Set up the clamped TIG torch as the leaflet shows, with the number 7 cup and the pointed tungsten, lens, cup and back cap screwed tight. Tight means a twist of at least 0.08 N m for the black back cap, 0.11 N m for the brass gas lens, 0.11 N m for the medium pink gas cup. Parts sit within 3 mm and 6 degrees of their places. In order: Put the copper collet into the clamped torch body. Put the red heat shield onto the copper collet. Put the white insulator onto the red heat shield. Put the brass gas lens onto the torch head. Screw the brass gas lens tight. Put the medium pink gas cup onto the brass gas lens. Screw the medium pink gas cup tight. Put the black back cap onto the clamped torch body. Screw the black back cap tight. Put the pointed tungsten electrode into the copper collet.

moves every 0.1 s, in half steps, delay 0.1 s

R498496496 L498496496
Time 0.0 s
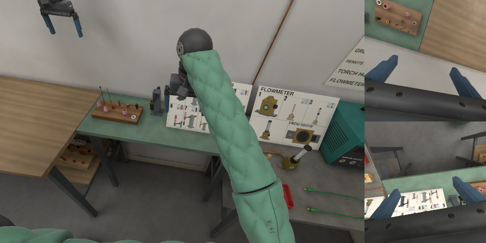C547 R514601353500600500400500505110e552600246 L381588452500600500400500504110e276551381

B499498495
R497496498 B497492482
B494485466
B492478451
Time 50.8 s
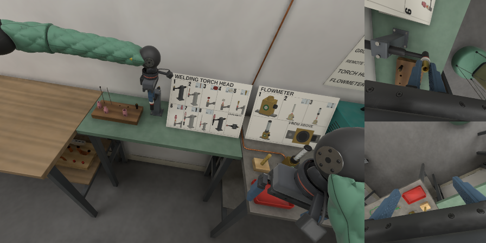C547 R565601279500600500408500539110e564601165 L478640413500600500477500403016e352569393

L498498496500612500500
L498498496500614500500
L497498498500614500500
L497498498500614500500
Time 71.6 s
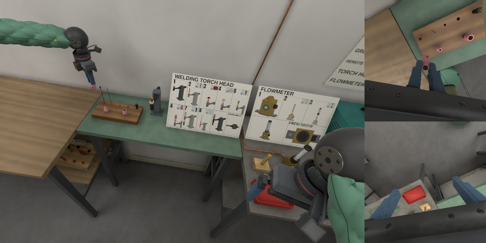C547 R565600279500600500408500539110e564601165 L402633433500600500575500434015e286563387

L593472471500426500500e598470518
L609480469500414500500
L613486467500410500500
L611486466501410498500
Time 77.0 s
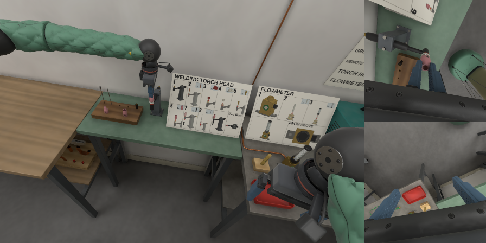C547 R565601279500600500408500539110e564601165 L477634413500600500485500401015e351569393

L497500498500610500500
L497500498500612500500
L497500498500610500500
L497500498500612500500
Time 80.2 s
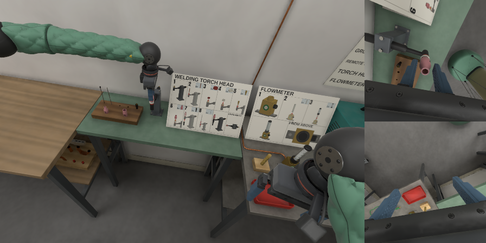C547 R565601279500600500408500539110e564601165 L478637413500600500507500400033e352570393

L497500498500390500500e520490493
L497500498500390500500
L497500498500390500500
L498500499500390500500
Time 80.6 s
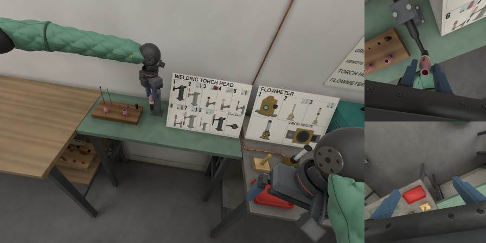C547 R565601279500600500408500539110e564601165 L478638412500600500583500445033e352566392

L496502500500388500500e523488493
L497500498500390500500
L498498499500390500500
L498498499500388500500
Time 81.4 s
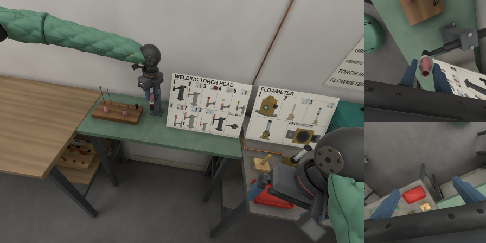C547 R565601279500600500408500539110e564601165 L478639412500600500564500577033e355557389

L496496500500490500494
L496496500500500500494
L498496499
L497496498500500500494
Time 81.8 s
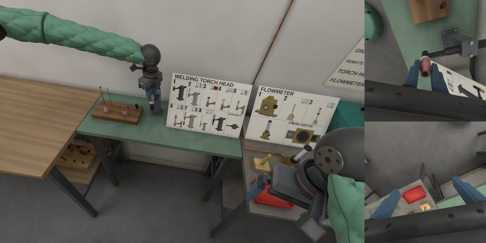C547 R565601279500600500408500539110e564600165 L478639413500600500556500583023e355556389

hold
L497496498501500498494
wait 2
L497496498500534500500
L497496498500570500500
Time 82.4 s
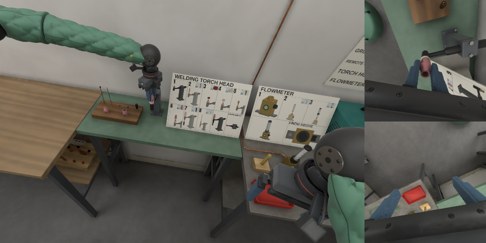C547 R565601279500600500408500539110e564601165 L478639413500600500558500581023e355556389

L497496498500592500500
L497496498500604500500
L497496498500610500500
L497496498500612500500e513532505
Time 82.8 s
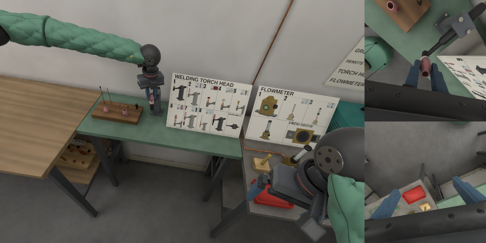C547 R565601279500600500408500539110e564601165 L478639413500600500594500535023e353561390

L497496498500612500500
L498496499500612500500
L498496499500610500500
L497496498501610498500
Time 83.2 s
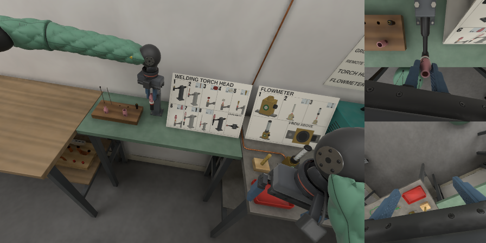C547 R565601279500600500408500539110e564601165 L478639413500600500589500455023e353566392

L497496498500610500500e512528503
L497496498500612500500
L497496498500612500500
L497496498500612500500
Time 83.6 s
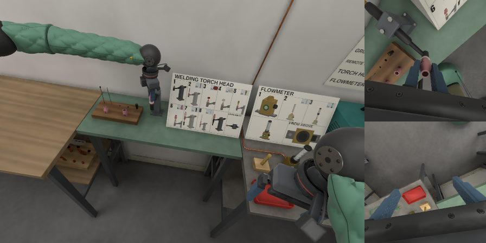C547 R565601279500600500408500539110e564601165 L478639413500600500529500404023e352570393

L497496498500612500500e518524501
L497496498500612500500
L497496498500612500500
L497496498500614500500
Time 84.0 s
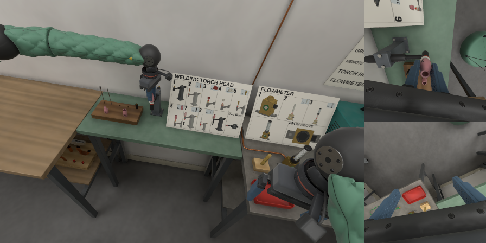C547 R565601279500600500408500539110e564601165 L478639413500600500450500413023e351574394

L497496498500612500500e519520500
L497496498500610500500
L497496498500612500500
L497496498500612500500
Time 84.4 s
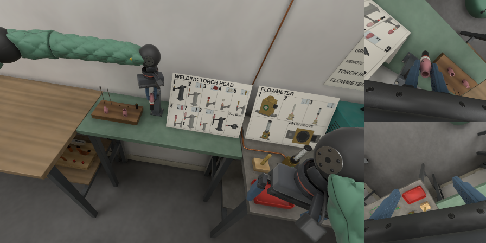C547 R565601279500600500408500539110e564601165 L478639413500600500403500477023e351577394

L497496498500612500500e517514498
L497496498500612500500
L497496498500610500500
L497496498500602500500
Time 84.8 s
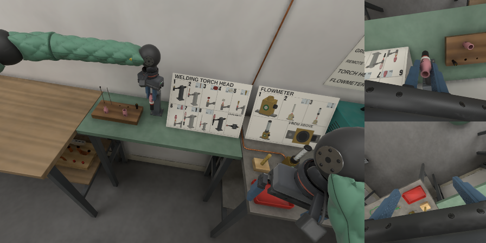C547 R565601279500600500408500539110e564601165 L478639413500600500423500564023e351580395

L497496498500584500510
L497496498500552500500
L497496498500522500500
hold
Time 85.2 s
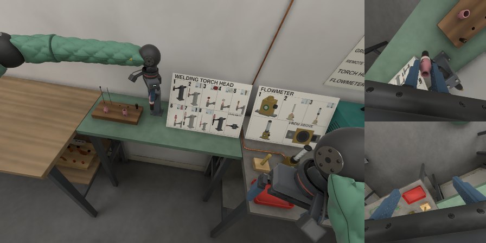C547 R565601279500600500408500539110e564601165 L478639413500600500463500593033e351581395

L498498499500496500500
L498498499500468500500
L498498499500436500500
L498496499500412500500e516496496
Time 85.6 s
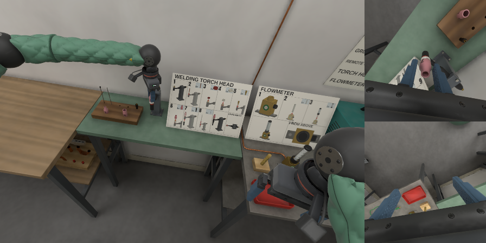C547 R565601279500600500408500539110e564601165 L478639413500600500456500590033e351581395

L497496498500398500500
L497496498501390498500
L497498498500388500500
L496496500500390500500e519492495
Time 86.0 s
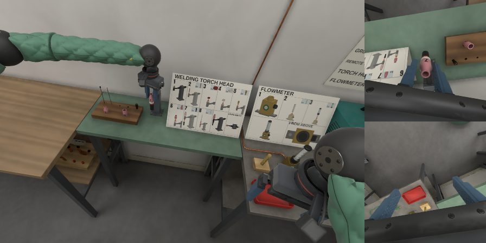C547 R565601279500600500408500539110e564601165 L478639413500600500404500529033e351579395

L498496499500392500500
L498496499501392498500
L497498498500388500500
L494496499498390499500e516492496
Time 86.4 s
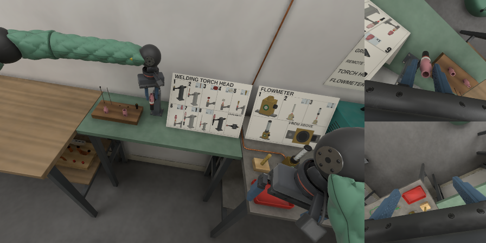C547 R565601279500600500408500539110e564601165 L478639413500600500413500451033e352576394

L497496498500388500500
L498496499501386498500
L498496499501390498500
L496496500500390500500e517490494
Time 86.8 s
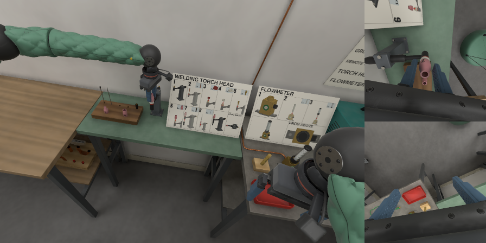C547 R565601279500600500408500539110e564601165 L478639413500600500478500403033e352573393

L497496498500390500500
L497496498500390500500
L497496498500390500500
L496498500500392500500e520488493
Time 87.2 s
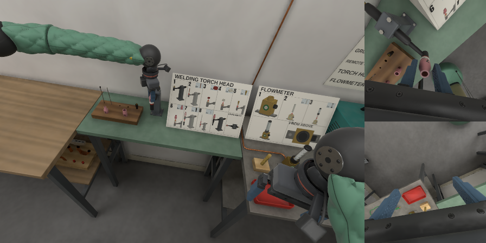C547 R565601279500600500408500539110e564601165 L478639412500600500555500417033e352569393

L498498499500390500500
L498494499501388498500
L497496498500390500500
L497496498500390500500e524486491
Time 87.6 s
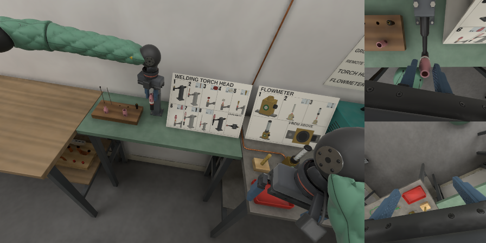C547 R565601279500600500408500539110e564601165 L478639413500600500599500484033e353564391

L498498499500390500500
L498496499500388500500
L497498498500398500500
L496494500500412500494e522484490
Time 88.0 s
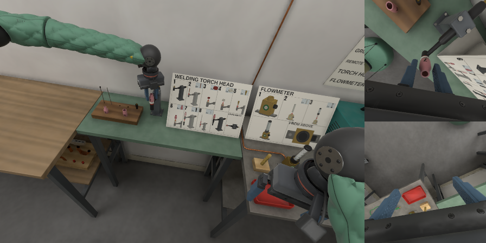C547 R565601279500600500408500539110e564601165 L478639413500600500580500560033e354559390

L496496500500446500500
L497496498501476498494
L497498498500496500494
L497496498500500500494
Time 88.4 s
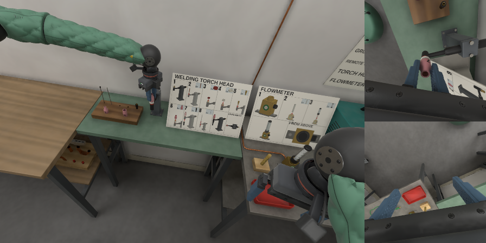C547 R565601279500600500408500539110e564601165 L478639413500600500556500583024e355556389

hold
L497496498500502500494
hold
hold
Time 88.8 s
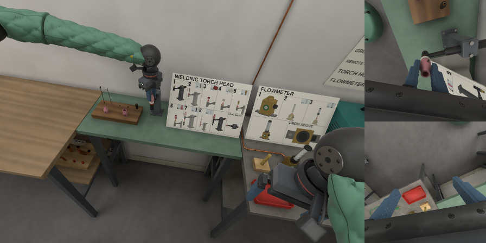C547 R565601279500600500408500539110e564601165 L478639413500600500556500583023e355556389

L497496498500532500500
L497496498500568500500
L497496498500594500500
L497496498500604500500
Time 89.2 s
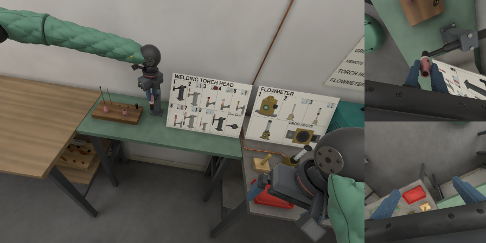C547 R565601279500600500408500539110e564601165 L478639413500600500579500561023e354559390

L497496498500610500500
L497496498498610499500
L498496499500612500500e516532505
L498496499500610500500
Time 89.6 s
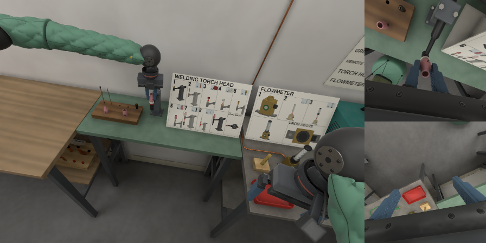C547 R565601279500600500408500539110e564601165 L478639413500600500600500494023e353564391

L498496499500612500500
L498496499500610500500
L497496498500610500500
L497496498500610500500e515524502
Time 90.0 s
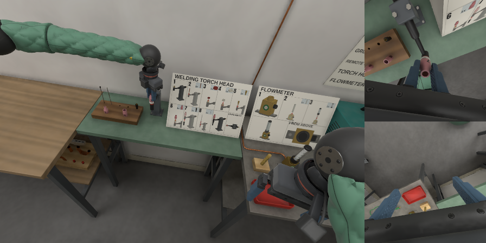C547 R565601279500600500408500539110e564601165 L478639413500600500564500423023e352569393

L497496498500612500500
L498496499500612500500
L498496499500610500500
L498496499500612500500
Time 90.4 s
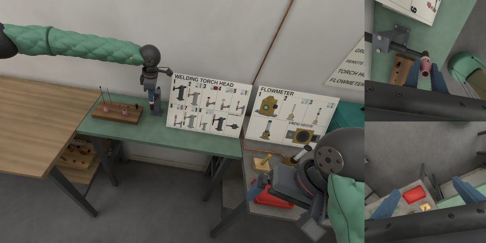C547 R565601279500600500408500539110e564601165 L478639413500600500488500401023e352572394

L497496498500612500500e516522500
L497496498500610500500
L497496498500612500500
L497496498500614500500
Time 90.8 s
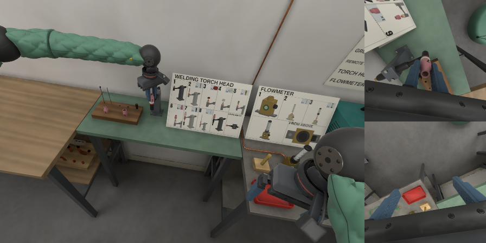C547 R565601279500600500408500539110e564601165 L478639413500600500420500440023e351576394

L498496496500612500500e519520500
L498496496500608500500
L498496496500612500500
L497496498500612500500
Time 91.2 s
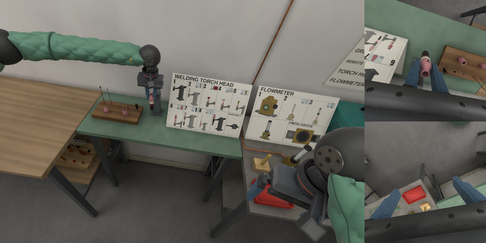C547 R565601279500600500408500539110e564601165 L478639413500600500402500518023e351579395

L497496498500608500500e522516499
L497496498500600500500
L497496498500584500510
L497496498500554500500
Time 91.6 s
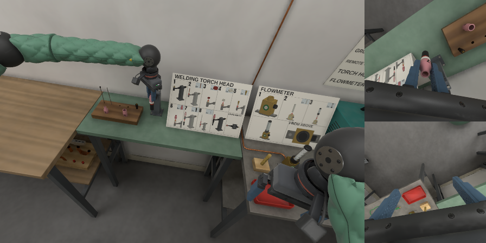C547 R565601279500600500408500539110e564601165 L478639413500600500443500582023e351581395

hold
hold
hold
hold
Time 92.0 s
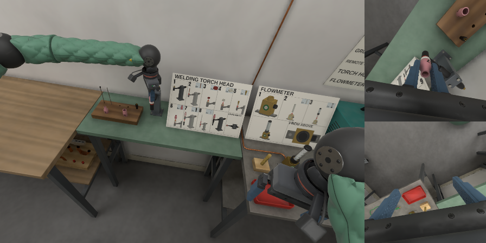C547 R565601279500600500408500539110e564601165 L478639413500600500465500593023e351582395

hold
L498498499
L498498499500496500500
L498498499500470500500
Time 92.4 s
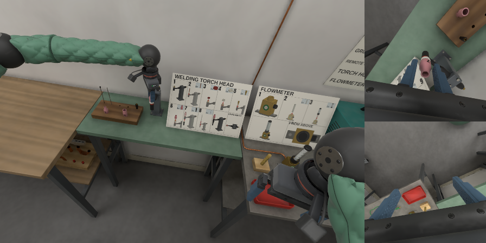C547 R565601279500600500408500539110e564601165 L478639413500600500464500593033e351582395

L497496498500438500500
L497496498500412500500e516494496
L496496500500398500500
L497496498500392500500
